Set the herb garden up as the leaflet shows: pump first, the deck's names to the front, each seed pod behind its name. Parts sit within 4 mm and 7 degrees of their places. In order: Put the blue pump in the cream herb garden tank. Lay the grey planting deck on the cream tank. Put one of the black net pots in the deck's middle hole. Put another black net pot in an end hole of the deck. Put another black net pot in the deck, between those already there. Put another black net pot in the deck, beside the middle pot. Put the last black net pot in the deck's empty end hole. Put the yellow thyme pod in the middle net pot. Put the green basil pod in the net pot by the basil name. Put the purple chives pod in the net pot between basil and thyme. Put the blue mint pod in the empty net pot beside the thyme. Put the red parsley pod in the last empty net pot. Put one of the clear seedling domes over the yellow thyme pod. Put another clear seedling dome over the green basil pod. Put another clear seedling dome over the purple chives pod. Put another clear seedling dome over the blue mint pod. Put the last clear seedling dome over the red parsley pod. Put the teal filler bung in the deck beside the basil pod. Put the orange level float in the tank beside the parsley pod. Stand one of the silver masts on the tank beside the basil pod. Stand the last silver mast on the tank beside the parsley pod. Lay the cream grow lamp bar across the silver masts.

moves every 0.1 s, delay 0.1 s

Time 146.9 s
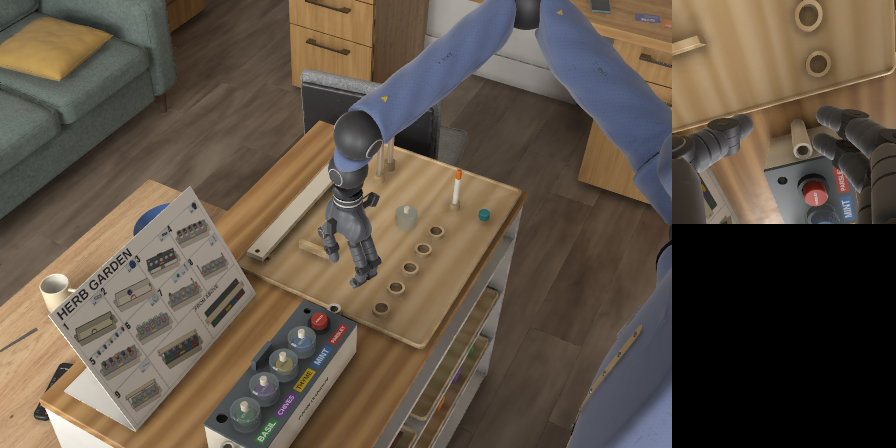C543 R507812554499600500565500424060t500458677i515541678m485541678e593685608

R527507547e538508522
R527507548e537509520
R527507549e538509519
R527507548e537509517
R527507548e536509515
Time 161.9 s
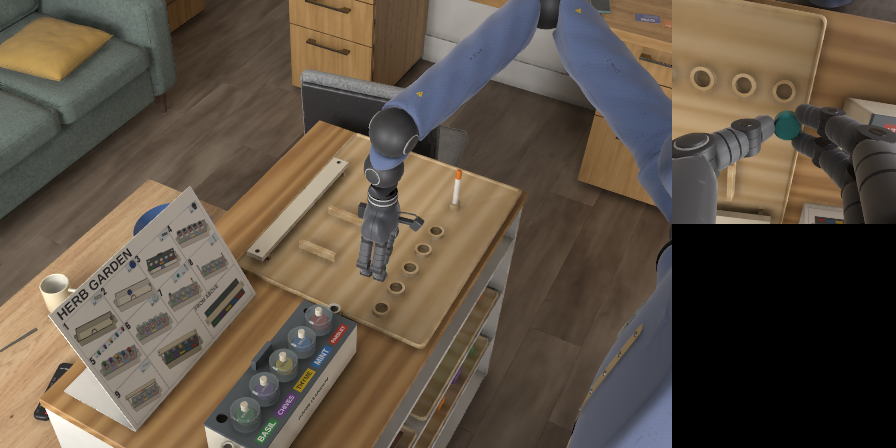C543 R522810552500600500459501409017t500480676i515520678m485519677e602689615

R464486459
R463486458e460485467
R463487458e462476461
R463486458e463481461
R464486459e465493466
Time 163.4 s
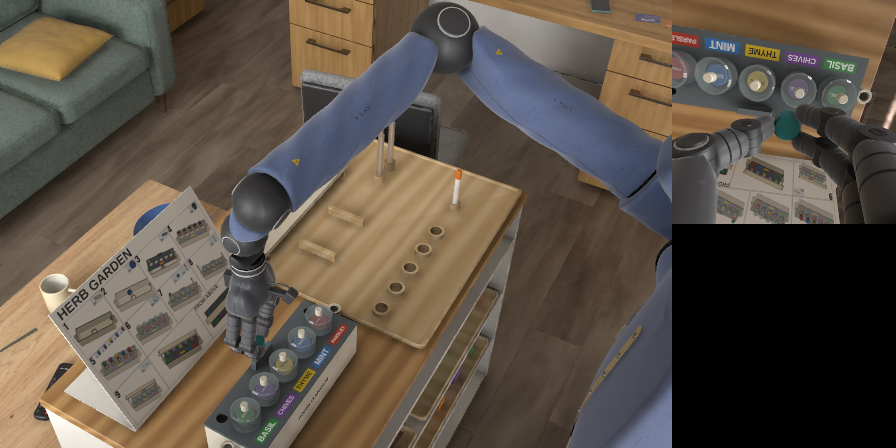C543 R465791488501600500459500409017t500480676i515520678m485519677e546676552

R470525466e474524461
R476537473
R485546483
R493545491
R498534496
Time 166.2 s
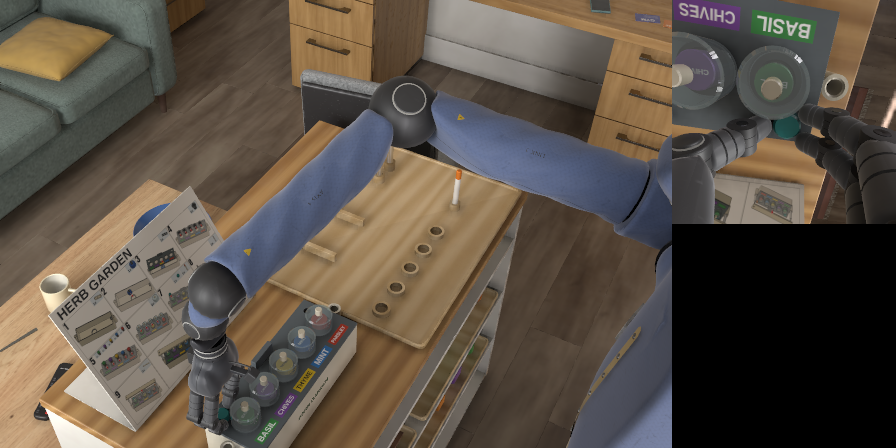C543 R449821469500600500459500409025t500475676i515524678m485523677e531697532

R501498499t500503500i500496500m500497501
R501491499t500502499i500498499m500499500
R502483500t500505499i500496499m500497499
R506470506500502500500t500500501i500499500m500499500
R512462514500503500500t500503500i500498500m500497500
R521465527500505500500t500501501i500499501m500499501e518477530
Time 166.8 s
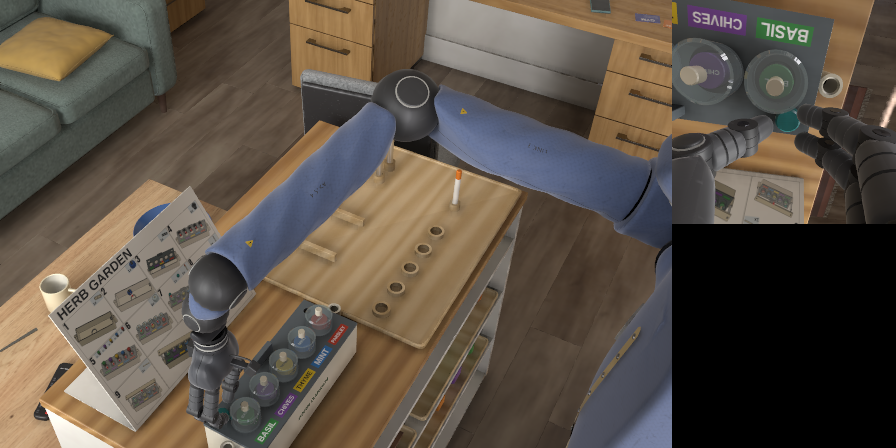C543 R449814470500600500458500409021t500478676i515522677m485522677e533693534

R530475537500506500500t500502500i500499500m500499500e522482541
R535487545500507499500t500506498i500496499m500496499e525490548
R536495546500507499500t500499500i500499500m500499500e526496549
R536498546500507499500e527498548
R536499545500508499500e529499547
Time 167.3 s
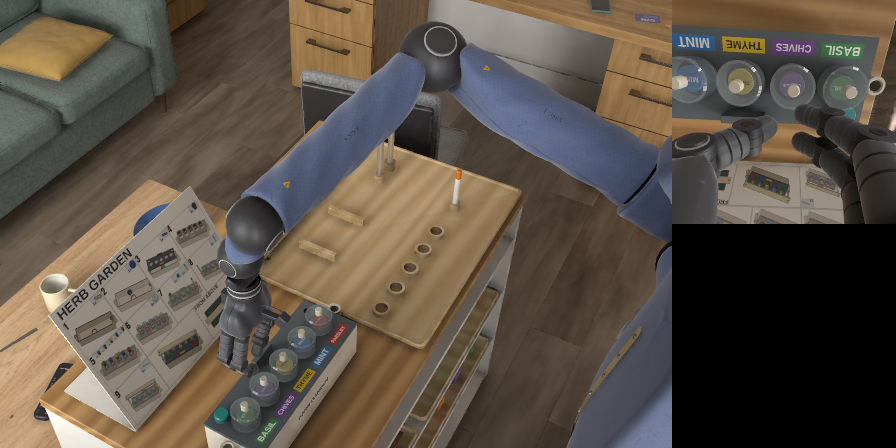C543 R464803490499600500448499414014t500482675i515519677m485519677e545684557

R536499545500509499500e530501545
R536499545500509499500e531502543
R536499545501509499500e533503542
R536500545501509499500e535501539
R536499544500509499500e537502538
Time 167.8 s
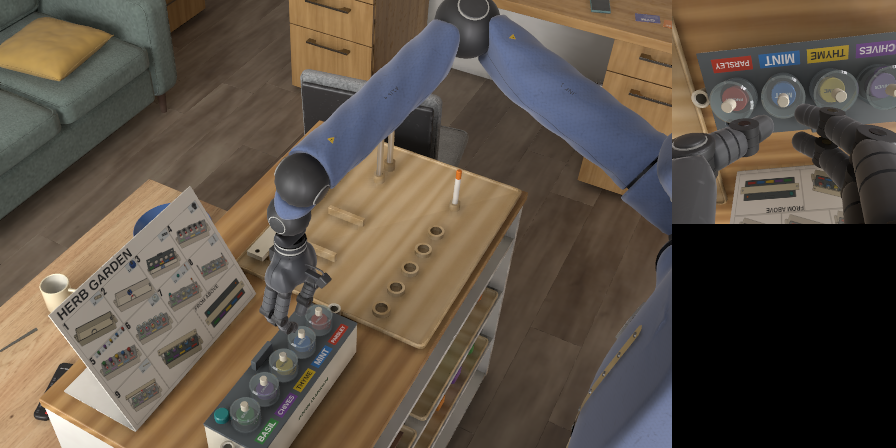C543 R482803515499600500436499423018t500478676i515520678m485519678e563683582

R536498545500509499500e539502537
R536499545500509499500e540503535
R535499544500510499500e541504533
R535499544501510499500e542505532
R536499544501510499500e544505530
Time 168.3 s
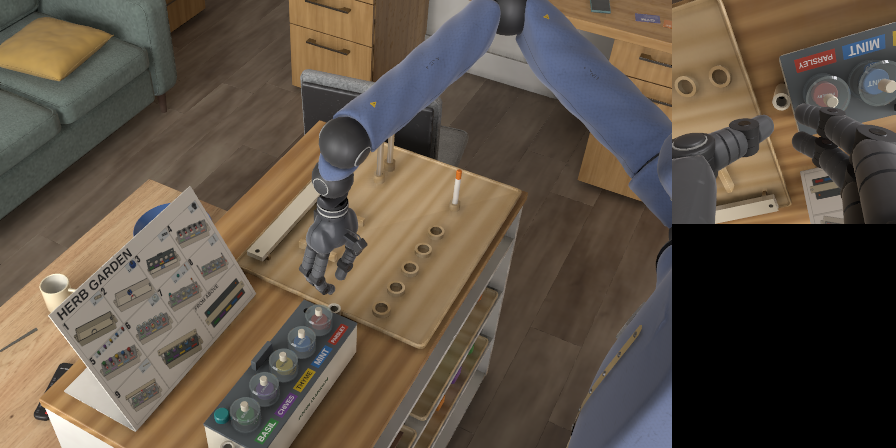C543 R501803540499600499423499436018t500478676i515520678m485519678e585684602

R536499544500510499500e546504528
R535499544500510500500e546504525
R535498544501510500500e545493518
R536499545501510499500e546491515
R535498544500509499500e547498516
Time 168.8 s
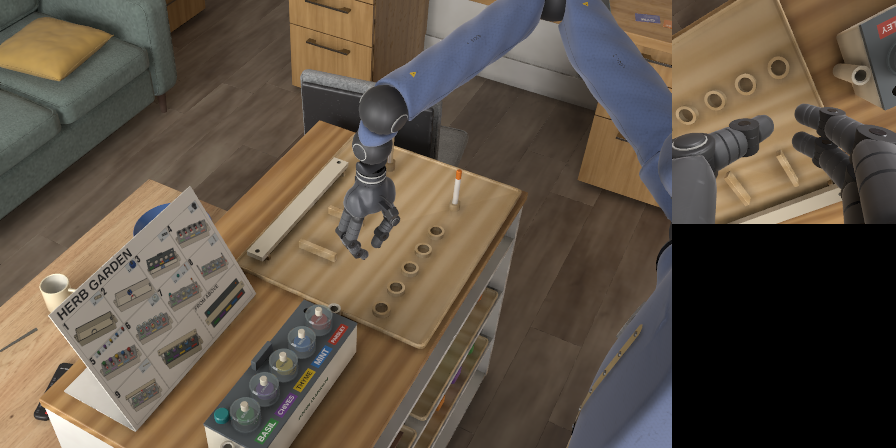C543 R520804565499600500413499451018t500478676i515520678m485519678e610684616

R535499544500509499500e548507518
R536499545501510499500e548510517
R536498544501510500500e548511515
R535498544501509500500e548511513
R536498544501508499500e547512511
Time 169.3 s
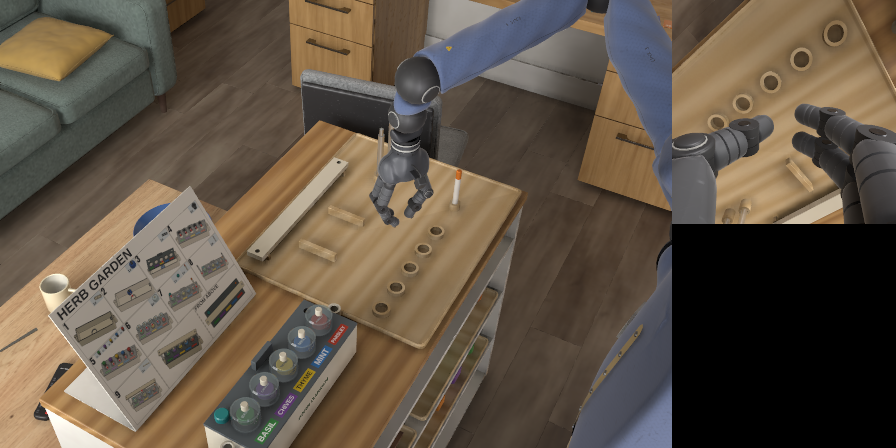C543 R538803590499600500406499467018t500478676i515520678m485519678e636686625

R536499544501508499500e545513509
R535499544500508499500e544513507
R535499545501508499500e543515506
R535499545501508500500e541516504
R535499544501507500500e540516503
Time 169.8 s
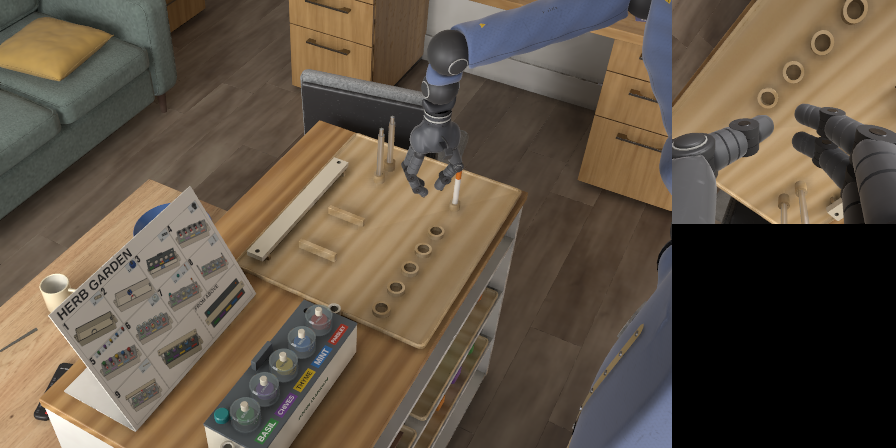C543 R556804615499600499402499482018t500478676i515520678m485519678e661692630

R535501544501507499500e536516502
R533505541501506499500e530516501
R529508537501505499500e526514500
R521510525
R511510513501501500500
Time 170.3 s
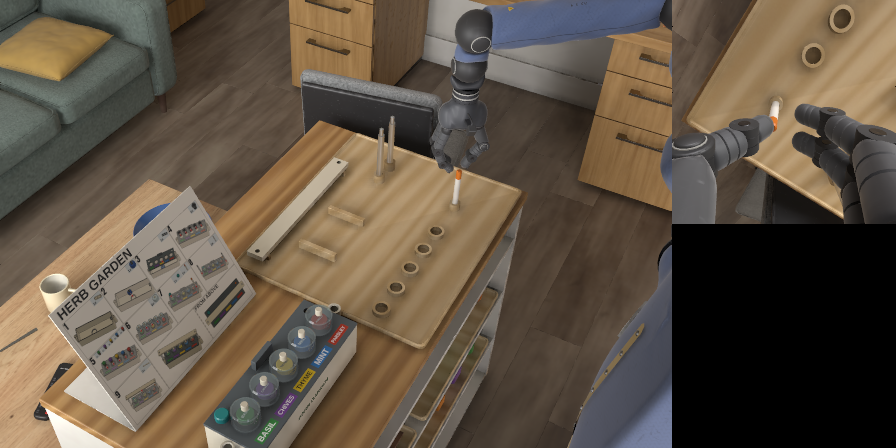C543 R574806638499600499400499493018t500478676i515520678m485519678e680700631

R504507504
hold
hold
hold
hold
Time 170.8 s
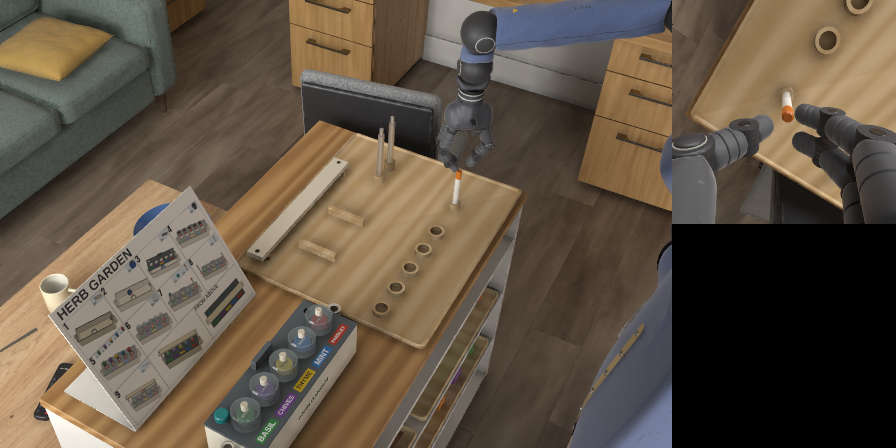C543 R577810642499600500400499494018t500478676i515520678m485519678e683703631

hold
R500498498
hold
R499498498
hold
R500498498
hold
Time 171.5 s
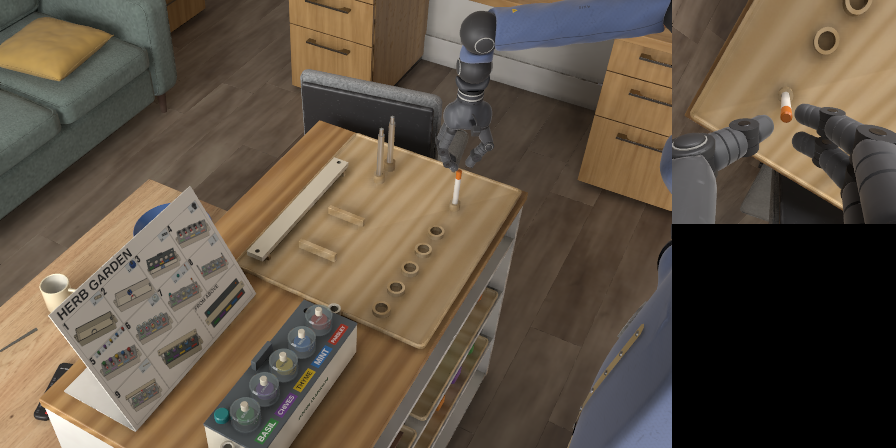C543 R576809642500600500400500494018t500478676i515520678m485519678e682702631

R501500498
R501504498
R501509498
R501513499
R501514499t500504500i500496500m500496500
R500510499
